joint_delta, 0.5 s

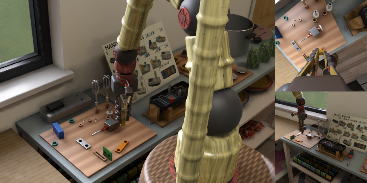R joints 23 25 37 96 2 23 9, 503 -194 135, 0 1 -100, -55 -83 -1, 17. Torso joints 377. Base. Camera -300 695 1038, 53 -64 -55, -75 -66 5

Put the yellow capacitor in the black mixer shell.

R609559456408486575274493 B500500500
